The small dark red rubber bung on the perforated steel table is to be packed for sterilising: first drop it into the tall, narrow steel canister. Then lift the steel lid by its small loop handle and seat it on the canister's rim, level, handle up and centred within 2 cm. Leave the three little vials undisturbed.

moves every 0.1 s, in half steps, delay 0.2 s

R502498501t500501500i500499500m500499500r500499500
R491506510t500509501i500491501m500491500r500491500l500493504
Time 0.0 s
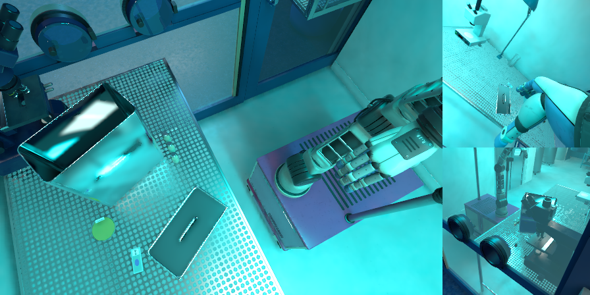C568 R567607282500600500410500456081t513490603i518589604m503590605r489590602l476588586e618653335

R473518523500502500500t500511501i500488501m500488500r500488500l500491504
R456528538t500508501i500493501m500489500r500489500l500491504
R443536548500502500500t500505500i500496500m500495500r500495500l500497501
R432542556500504500500t500506500i500497500m500499500l500499501
R427546559499506502500t501518500i500491500m500497500
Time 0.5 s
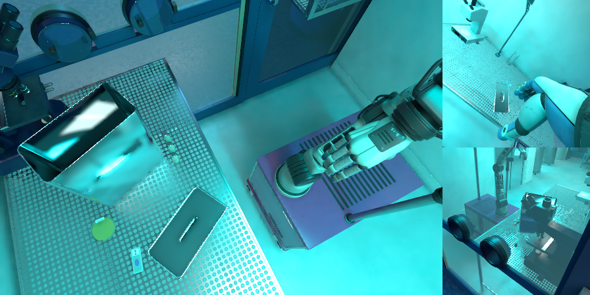C568 R558613289501600500410501457066t513500605i518579606m503577605r490578602l476579590e623654340

R427546559499506502500t500506500i500498500m500498500
R427546560t500496500i500502500m500499500
R427546560500506500500m500501500
R427546559
R427546559501506502500
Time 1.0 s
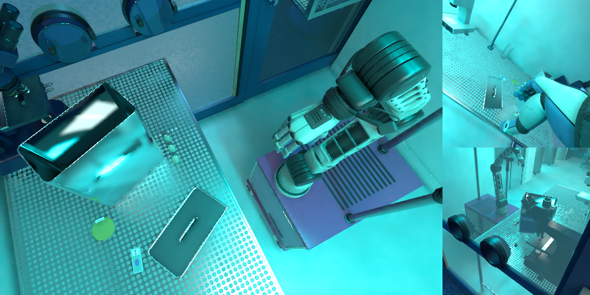C568 R538626305501600500408501462059t513504605i518576606m503576605r490577602l476578591e627655345

R427546560501508502500
R427546560500508500500
R427546559500506500500
R427546559500506500500
R428546557499506502500
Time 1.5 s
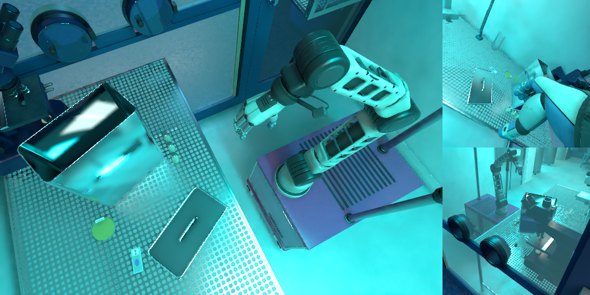C568 R517640322501600500406501467062t513502605i518577606m503577605r490577602l476578591e624655346

R427546559501506502500
R427546559502508501500
R426546558500508500500
R426546558499506502500
R430544557501506502500
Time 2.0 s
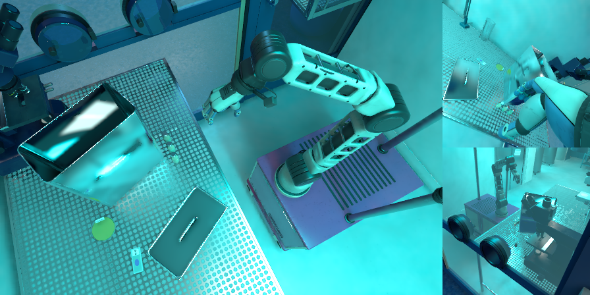C568 R499651336501600500404501473062t513502605i518577606m503577605r490577602l476578591e617653345

R430544557502508501500
R427546559500508500500
R427546559500506500500
R427546559500506500500
R427546559499508502500
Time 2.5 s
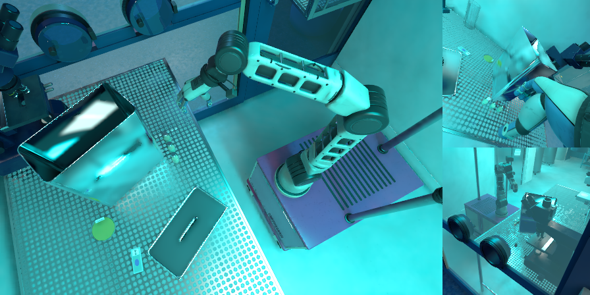C568 R479664352501600500402500479062t513502605i518577606m503577605r490577602l476578591e603651342

R427546559501508502500
R428544557502506501500
R428544557500506500500
R428546557499506502500
R426546558501506502500
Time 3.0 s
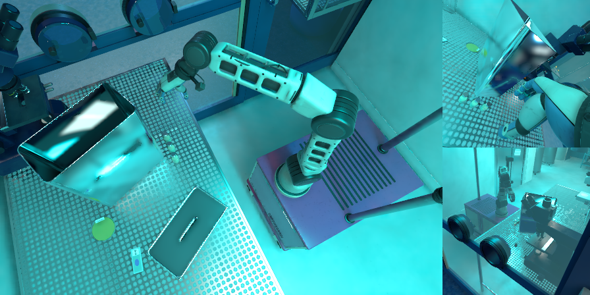C568 R458678369501600500401501484062t513502605i518577606m503577605r490577602l476578591e581652338

R427546554502506501500
R425548552500506500500
R424548549
R422550547501504502500
R422552542501506502500
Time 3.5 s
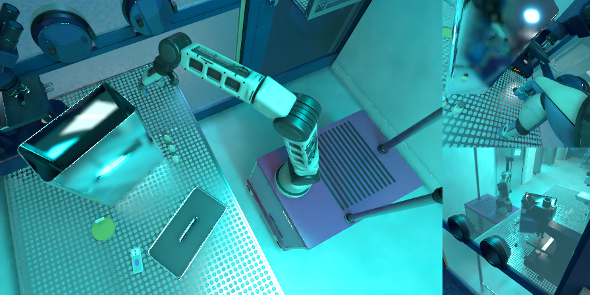C568 R437691384501600500401501490062t513502605i518577606m503577605r490577602l476578591e556657339

R422552534
R419554529500502500500
R418556527
R417556520
R416558512
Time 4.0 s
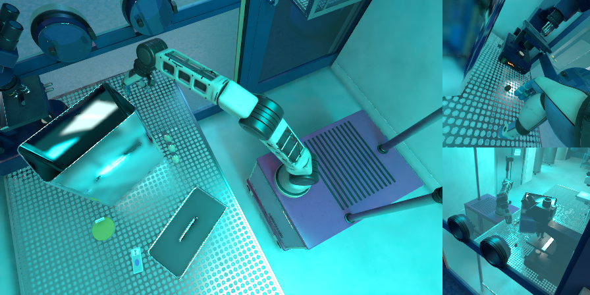C568 R413708395500600500400500493062t513502605i518577606m503577605r490577602l476578591e528673347

R417558506
R418560498
R422558490
R430552484
R440544483
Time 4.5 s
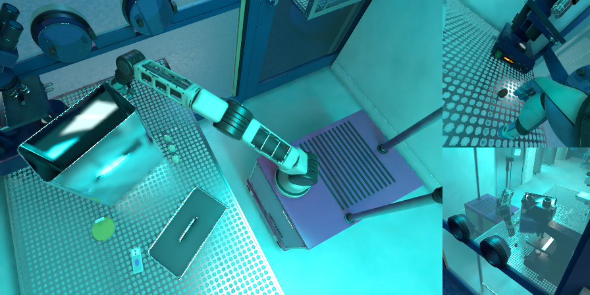C568 R392724397500600500400500493062t513502605i518577606m503577605r490577602l476578591e511688353

R455532481
R467524484
R480512488
hold
hold
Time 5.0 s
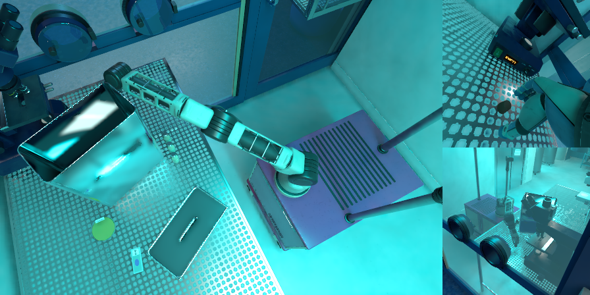C568 R378734393500600500400500493062t513502605i518577606m503577605r490577602l476578591e499705357

R502496499
hold
hold
hold
R504492499
hold
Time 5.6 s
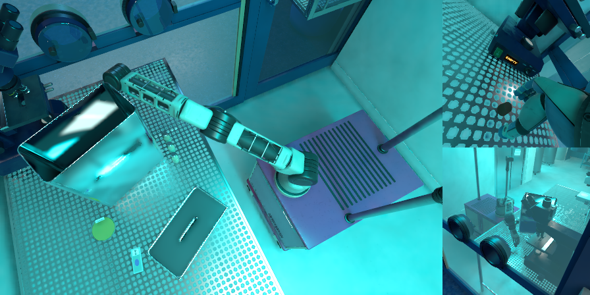C568 R377735393500600500400500493062t513502605i518577606m503577605r490577602l476578591e498706358

R504494499
hold
hold
R491510495t500502500i500499500m500498500r500498500l501498501
R481526495t500504500i500496500m500496500r500496500l501497501
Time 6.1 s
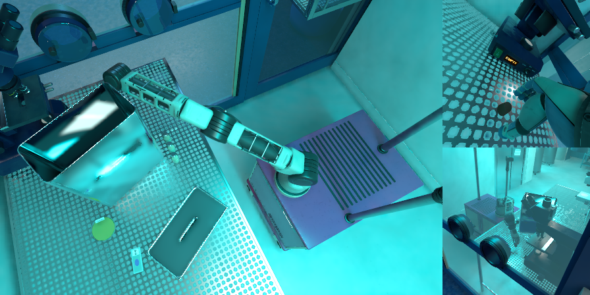C568 R378734393500600500400500493062t513502605i518577606m503577605r490577602l476578591e498706358

R485536496r500496500
R496534499t500509500i500496500
R502526499t500501500i500499500l500499500
R502520499t500512500i500494500m500496500
R502508499t500497500i500500499m500499500
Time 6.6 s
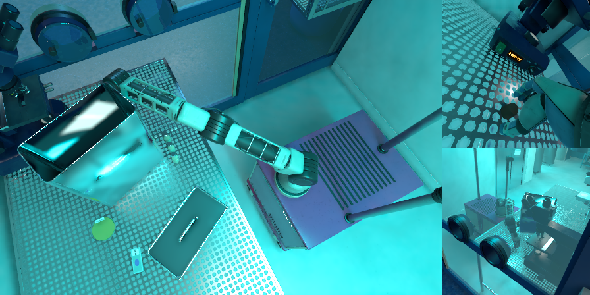C568 R374743392500600500400500493051t513509605i518572606m503573605r490573602l477575592e496709357

Ri500501500m500501500
Rm500502500
hold
Rt500503500i500495500m500495500r500496500l500495500
Rt500511500i500489500m500488500r500488500l500487500
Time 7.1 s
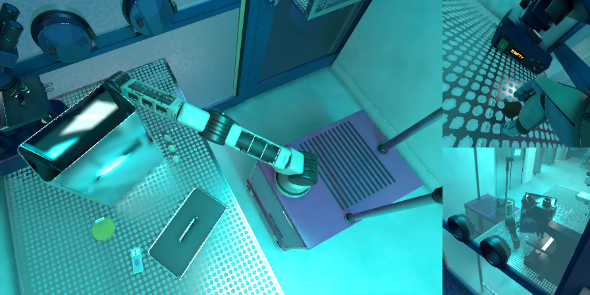C568 R374745392500600500400500493054t513506605i518573605m503573605r490573602l477575591e496709357

Ri500489500m500488500r500488500
Rt500511500i500488500m500488500r500488500l500488500
Rt500510500i500488500m500489500r500488500l500493500
Rt500510500i500494500m500495500r500495500
Rt500504500i500494500m500495500r500494500l500495500
Rt500503499i500497499m500498499r500494500l500493500
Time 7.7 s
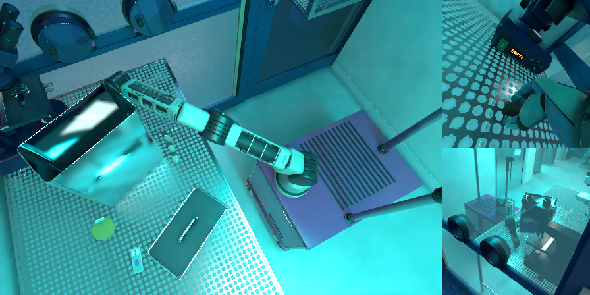C568 R374745392500600500400500493026t513519605i518557606m503557606r490558602l477559592e496709357

Rt501511496i500492497m500496498
Rt502519493i499489496m500495497
Rt502522493m500495498
R502486499i499489496m500494498r500499500l500499500
R504474499t501519494i500488496
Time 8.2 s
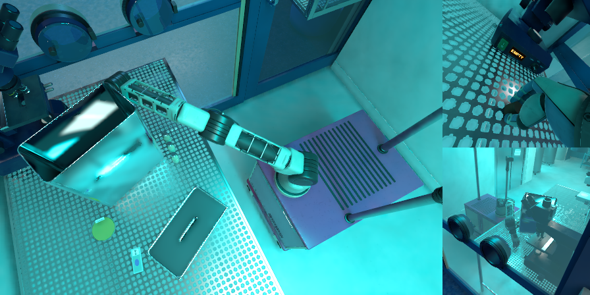C568 R374745392500600500400500493018t513523604i518554605m503554605r490549603l477551592e496709357

R504462499t501518494m501493498
R502454499
R501456498
R502464499
R504478499
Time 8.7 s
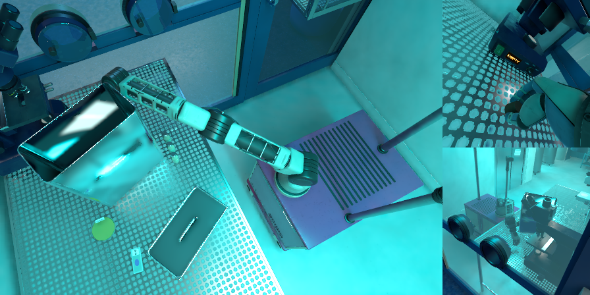C568 R374738392500600500400500493017t513524604i518554605m503554605r490548603l477550592e496711359

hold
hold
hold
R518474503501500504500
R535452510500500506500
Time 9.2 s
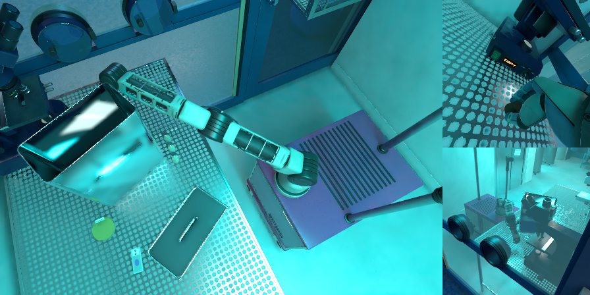C568 R375733392500600500400500493017t513524604i518554605m504554606r490548603l477550592e495713361

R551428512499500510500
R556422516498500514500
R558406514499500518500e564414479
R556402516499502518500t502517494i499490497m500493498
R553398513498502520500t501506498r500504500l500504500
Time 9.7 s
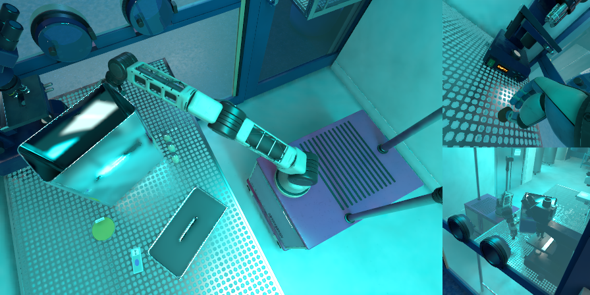C568 R386715395489599499401489493000t513537600i518545602m504549604r490548603l477550592e510690355

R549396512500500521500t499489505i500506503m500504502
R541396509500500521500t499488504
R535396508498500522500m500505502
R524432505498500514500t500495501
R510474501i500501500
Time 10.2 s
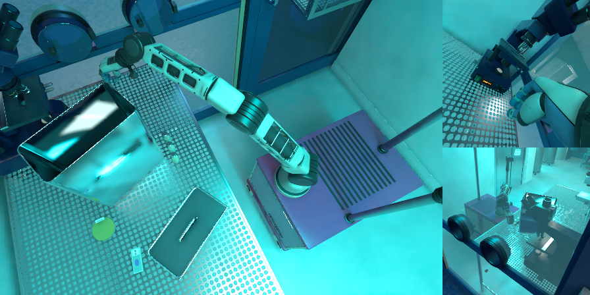C568 R397688398470595498405469494010t512528604i518551605m504551605r490552603l477554592e525676355

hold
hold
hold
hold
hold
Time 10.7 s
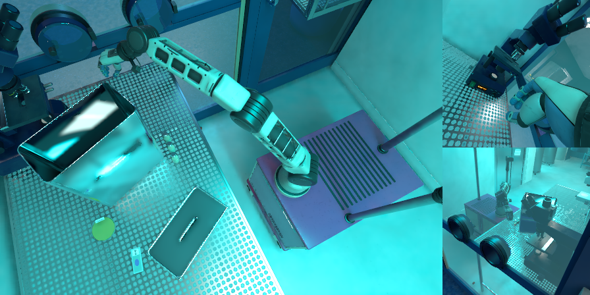C568 R398685399468595498406468494013t513527604i518552606m504552605r490552603l477554592e526676355

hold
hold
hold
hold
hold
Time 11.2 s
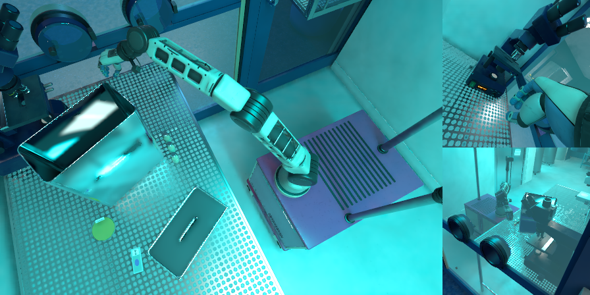C568 R398685399468595498406468494013t513527604i518552606m504552605r490552603l477554592e526676355

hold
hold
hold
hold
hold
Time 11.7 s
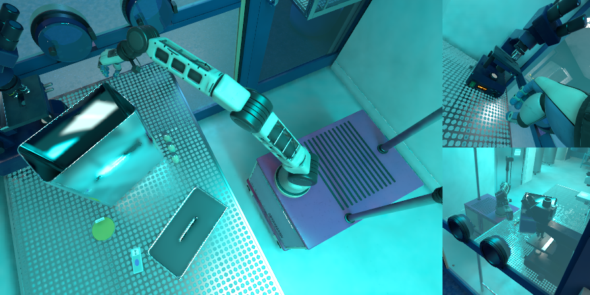C568 R398685399468595498405468494013t513527604i518552606m504552605r490552603l477554592e526676355

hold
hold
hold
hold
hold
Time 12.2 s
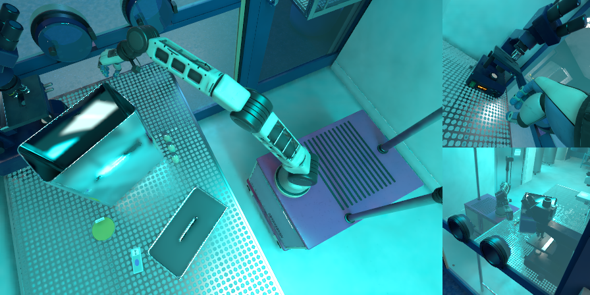C568 R398685399468595498405468494013t513527604i518552606m504552605r490552603l477554592e526676355

R526500511500504500500t500495500i500506500m500506500r500506500l500506500
R551504525498506499500t500486500i500514500m500514500r500514500l500511500
R575504536498510499500t500478500i500522500m500518500r500520500l500521500
R585510545499514498500t500474500i500526500m500521501r500524500l499523497
R594510549499516496500t500475499i500525499m500523501r500525500l499520495
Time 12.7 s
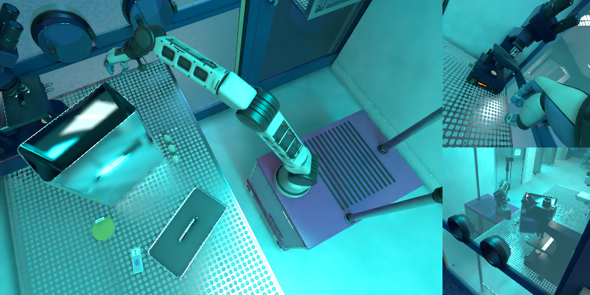C568 R407686404468595499405468499036t512515605i518564606m504564606r489564603l477565592e534670353

R596514550497516495500t500482498m500520499r500518499l501511495
R598514550497518495500r500510499
R598514550497520495500l500506497
R596516550497520495500
R597520552497520495500
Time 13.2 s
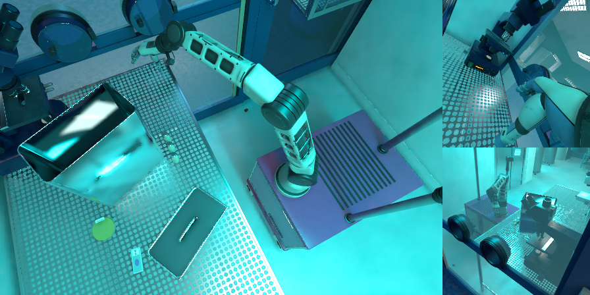C568 R432691417472596501405472515081t512490603i518589604m504589605r489590602l477584588e553660350

R596522550497522495500
R596526550497522495500
R593532547497522495500
R590538548497524495500
R588542548495524495500
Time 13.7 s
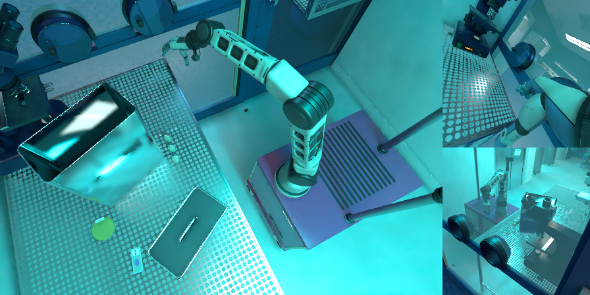C568 R456697430476597503409476533081t512489603i518589604m504590605r489590602l476588586e565655348

R586546547495524495500
R586550547497526495500
R583554544497524495500
R579560543496524493500
R577564543496524493500
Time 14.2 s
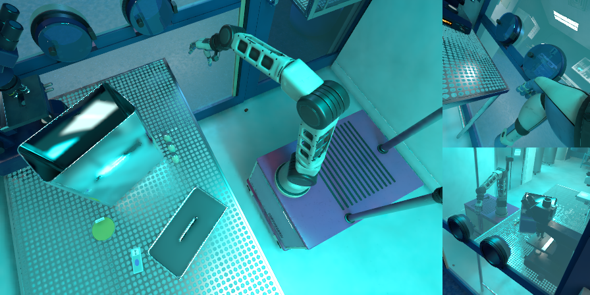C568 R479711443481598505418481554081t512489603i518589604m504590605r489590602l476588586e575653347

R572570541497526495500
R570572538497526495500
R567576535495524495500
R563578536497524495500
R559584535497524495500
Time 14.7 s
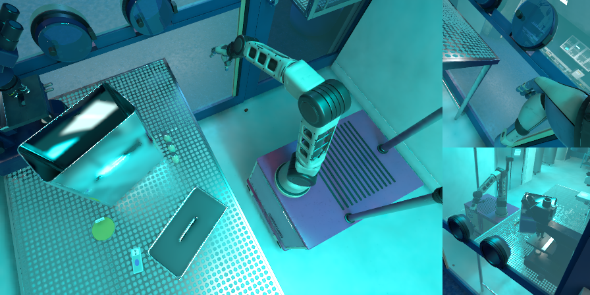C568 R499730454487599505432488572081t512489603i518589604m504590605r489590602l476588586e576653349

R555586532497522495500
R554590530497522495500e457514527
R552590529497522495500e457516534
R552592529497522495500e465518544
R554590530497522495500e477518554
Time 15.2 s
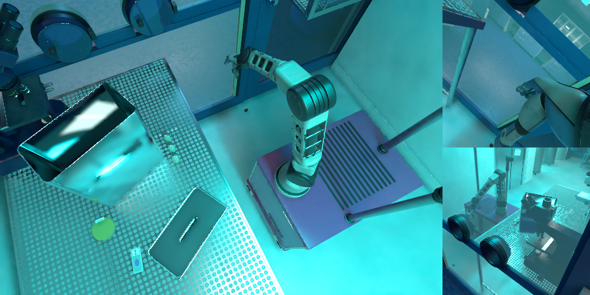C568 R514754463492600504449493585081t512489603i518589604m504590605r489590602l476588586e568656355

R551590525497520495500e489520561
R547586524497518495500e506518568
R538570519499514498500e521516566
R530552513499510498500e537512560
R526544509499508498500e552510560
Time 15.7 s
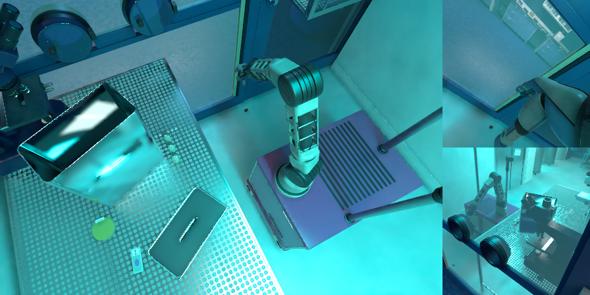C568 R528779470497600502465497594081t512489603i518589604m504590605r489590602l476588586e563661371

R526542511499508498500e552514560
R532554513499510498500e548522567
R541576518499512498500e547534584
R546590521498510499500e554546596
R548594520e562556598
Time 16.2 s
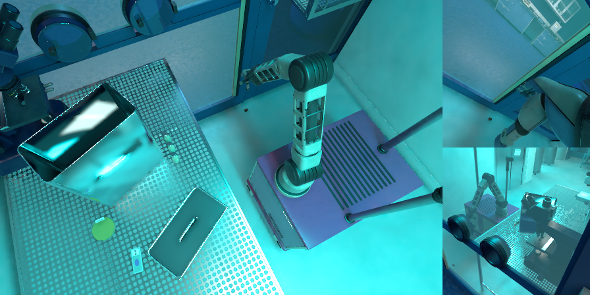C568 R537796474500600500475500597081t512489603i518589604m504590605r489590602l476588586e578667392

R549596518500502500500e564562597
R548596515
R550596516
R548594515
R546596515e558584574
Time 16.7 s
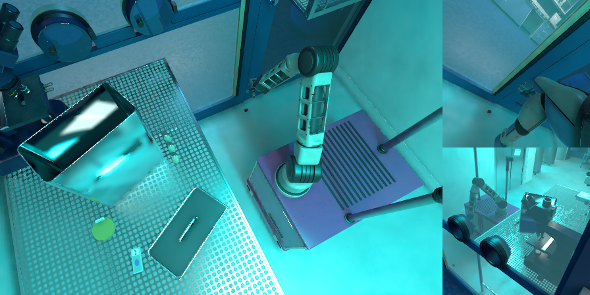C568 R550823479500600500477500597081t512489603i518589604m504590605r489590602l476588586e594684417

R546596513
R540584511
R533568507
R522542504
R512518503
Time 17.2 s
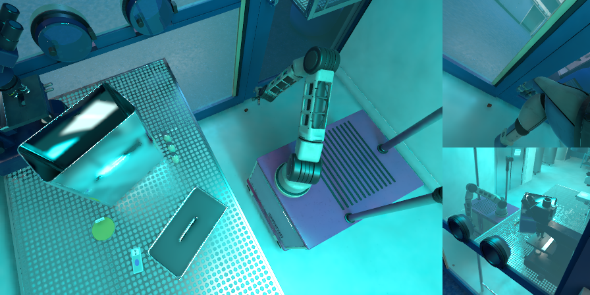C568 R560845483500600500478500597081t512489603i518589604m504590605r489590602l476588586e605702431

hold
hold
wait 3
R499500498
hold
hold
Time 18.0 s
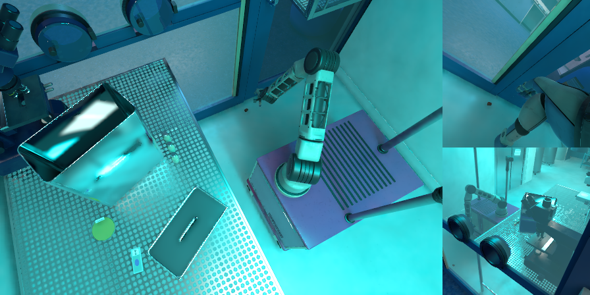C568 R562849483500600500478500597081t512489603i518589604m504590605r489590602l476588586e608707435

hold
hold
hold
hold
hold
hold
hold
R500498500
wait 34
Rt508502501i500504499m500501500
Rt532523501i501511495m500507499r500504499
Rt549549489i503522486m500521494r499511496l498504498
Rt543572472i504527480m500532486r497524487l495507495
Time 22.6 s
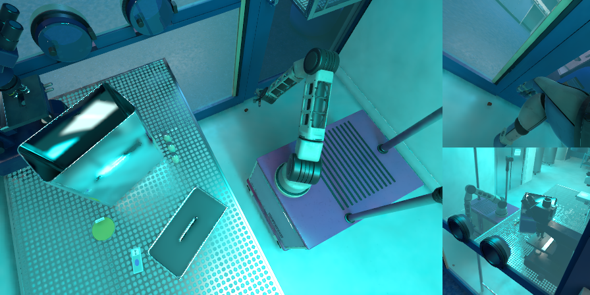C568 R562849483500600500478500597081t516490603i518591603m504590605r489590602l476588586e608707435

Rt510577460m500530483r496523485l492513489
Rt487557467i502512489m500517489r497517488l492512488
Rm500507494r499508493
Rt490511493i500501499m500504496r499506494
Rt494504498i500500499l499503496
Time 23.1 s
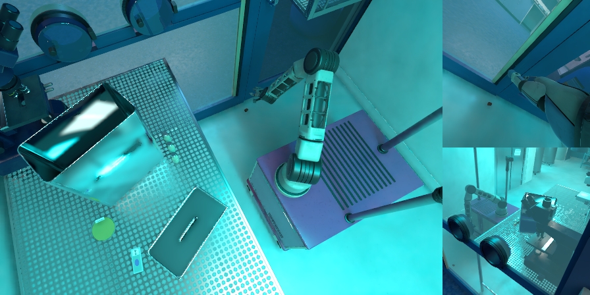C568 R562849483500600500478500597026t553583564i522618585m503626588r486618586l468600575e608707435

R502514501t497501500m500502498e507518510
R502538501498500499500t498501500e509540521
R502564501496500499500
R501582502496500499500i501505494
R501594502494502498500e497586539
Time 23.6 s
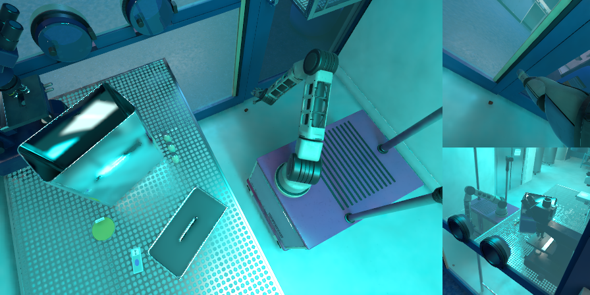C568 R562857483500600498478502597023t547587563i522616587m503629586r485621582l467601574e609715439

R501600502494502498500
R501600502494502498500
R501600502492500500500
R501602502492500500500e491594524
R503602503494502498500e492596521
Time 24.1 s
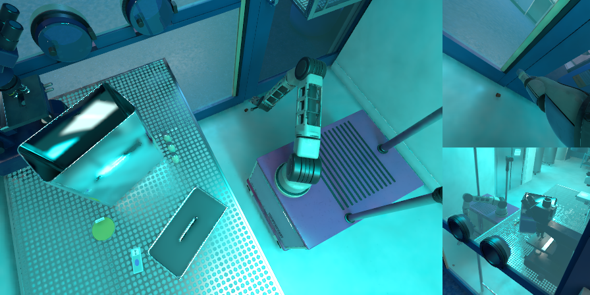C568 R562882484502600492479508597024t547587563i522618584m503629586r485621582l467601574e607734447

R501602502494502498500e487596515
R501600502494502498500e484594512
R501602502494502498500e483596508
R503602503494502498500e484598504
R501600502
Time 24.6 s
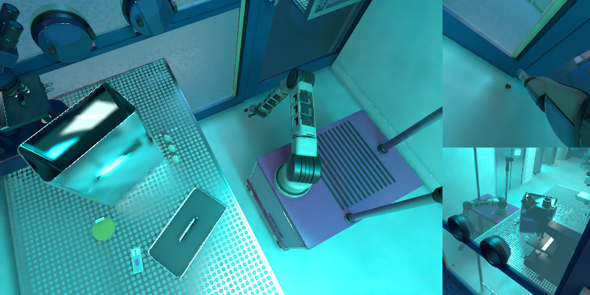C568 R562910484503599485480515597024t547587563i522618584m503629586r485621582l467601574e603759452

R499600502
R501598502500500500500
R503598503e497602482
R501586502
R502570501
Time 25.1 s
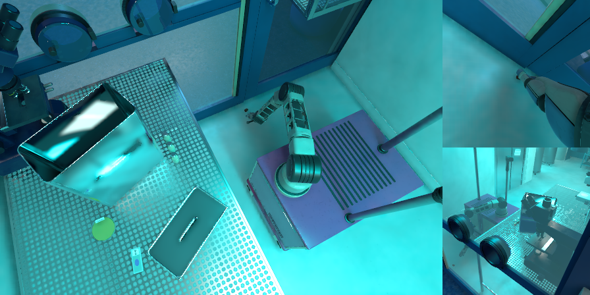C568 R563939485504598482481518597024t547587563i522618584m503629586r485621582l467601574e599786451

R500554500
R500540500
R500524500
R500508500
hold
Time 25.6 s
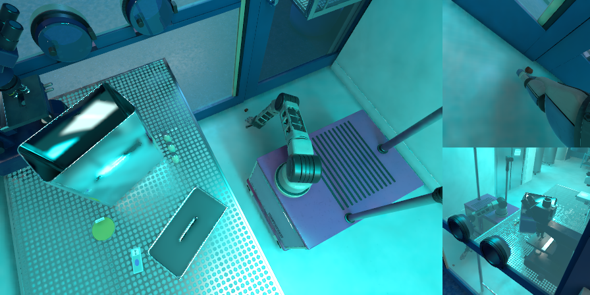C568 R563955485504598483481518597024t547587563i522618584m503629586r485621582l467601574e597805446

hold
R496500522
R492502543
R487504561
R484504570
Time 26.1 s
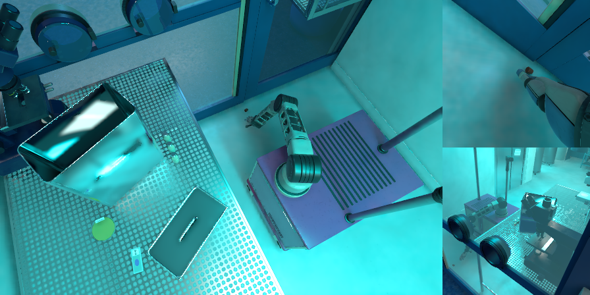C568 R562956490503598483481518597024t547587563i522618584m503629586r485621582l467601574e594808445

R482504570
R484502566
R487502554502498501500
R489500547
R493500533
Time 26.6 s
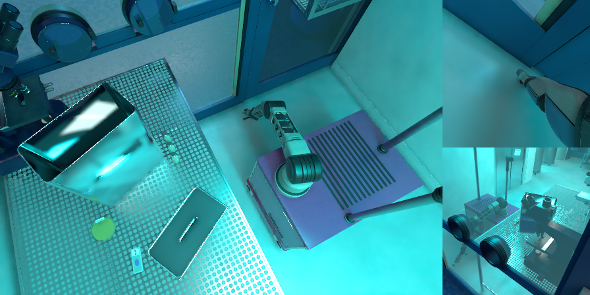C568 R559958508503598483481518597024t547587563i522618584m503629586r485621582l467601574e578817440

R491498524
R496498513
hold
R500498500
hold
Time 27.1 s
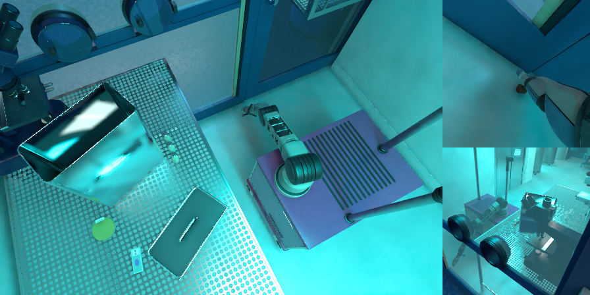C568 R557959513504598483480517597024t547587563i522618584m503629586r485621582l467601574e573822436

R501502498
R502516492
R501532488
R501528488
R502516492e516526488
